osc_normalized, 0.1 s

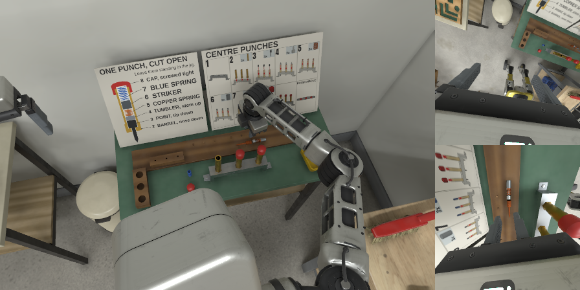R 574 -277 115, 7 -2 -100, -99 -9 -7, 26. L 472 254 540, 0 0 -100, 0 -100 0, 110. Base. Camera 102 -10 1024, 44 -14 -89, -31 -95 0

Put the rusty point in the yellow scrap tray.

[0.004, -0.004, -0.104, 0.027, 0.031, -0.075, 0.52, 0.000, 0.000, 0.000, 0.000, 0.000, 0.000, -1.00, 0.000, 0.000, 0.000]
